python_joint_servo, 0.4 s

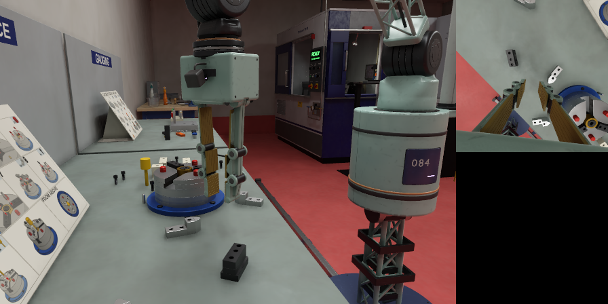R joints 60 45 101 -1 35 -12, 417 -683 114, -2 1 -100, -74 -68 1, 39. Torso joints 219. Camera 977 -755 307, -96 15 -22, 15 99 -1
arm.servo_j([1.050, 0.781, 1.769, -0.019, 0.605, -0.207])
arm.gripper.move(0.039)
torso.move(0.219)

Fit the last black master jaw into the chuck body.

arm.servo_j([0.960, 0.844, 1.695, 0.004, 0.599, -0.414])
